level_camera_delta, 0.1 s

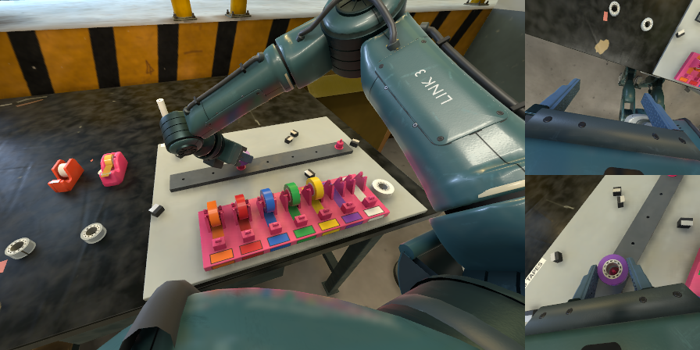R -61 343 424, 38 71 59, 84 0 -54, 50. L -409 105 35, 0 100 0, 93 0 37, 110. Base. Head -22 45. Camera 417, 0 70 71, 100 0 0

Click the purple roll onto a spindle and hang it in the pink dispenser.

R500511500500500500490 B500500500
